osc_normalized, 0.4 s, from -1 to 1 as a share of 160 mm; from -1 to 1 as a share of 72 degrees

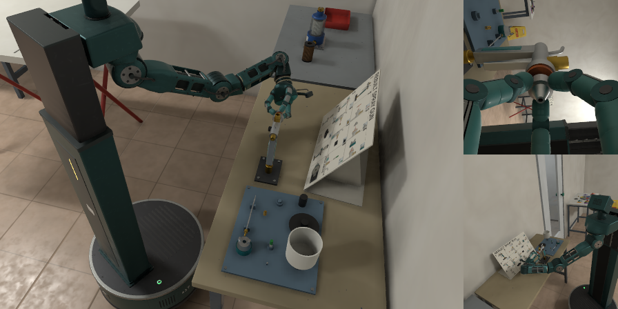R 436 -336 970, -86 -51 1, -29 51 81, 19, tips 0 -17 152, 15 9 152, -16 9 152. Base. Camera -395 -894 1735, 52 49 -70, 70 -72 2

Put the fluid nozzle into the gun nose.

[-0.029, -0.020, 0.004, 0.000, 0.000, 0.000, 0.95, 0.000, 0.000, 0.000, 0.000, 0.000, 0.000, 0.000, 0.000, 0.000, 0.000, 0.000, 0.000]
